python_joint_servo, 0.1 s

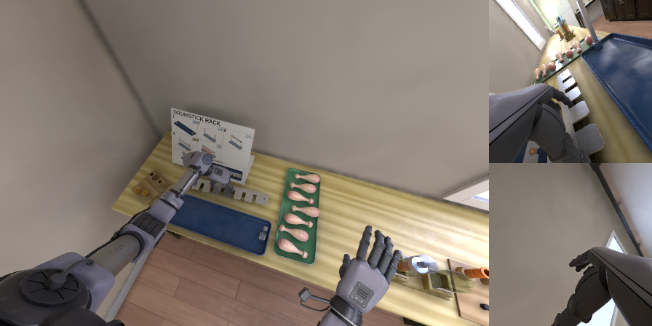R joints -25 3 138 164 14 -164, 447 -165 354, 89 -5 -45, 45 1 89, 96, tips 15 -12 123, 26 105 124, 5 106 125, -16 106 122, -40 102 103. L joints 17 22 70 57 -78 -77, 489 346 32, 0 -1 -100, -43 90 -1, 60, tips 15 5 124, 25 -97 126, 5 -44 74, -11 -40 66, -27 -37 60. Torso joints 618. Base. Camera 218 38 877, 45 30 -84, 55 -83 0
right.servo_j([-0.429, 0.052, 2.406, 2.860, 0.243, -2.860])
right.gripper.move(0.096)
right.move_thumb(0.015, -0.012, 0.123)
right.move_index(0.026, 0.105, 0.124)
right.move_middle(0.005, 0.106, 0.125)
right.move_ring(-0.016, 0.106, 0.122)
right.move_little(-0.040, 0.102, 0.103)
left.servo_j([0.293, 0.378, 1.217, 1.003, -1.353, -1.343])
left.gripper.move(0.060)
left.move_thumb(0.015, 0.005, 0.124)
left.move_index(0.025, -0.097, 0.126)
left.move_middle(0.005, -0.044, 0.074)
left.move_ring(-0.011, -0.040, 0.066)
left.move_little(-0.027, -0.037, 0.060)
torso.move(0.618)
base.move(0.000, 0.000, 0.000)

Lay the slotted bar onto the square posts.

left.servo_j([0.304, 0.369, 1.172, 0.999, -1.334, -1.373])
left.move_index(0.026, -0.097, 0.126)
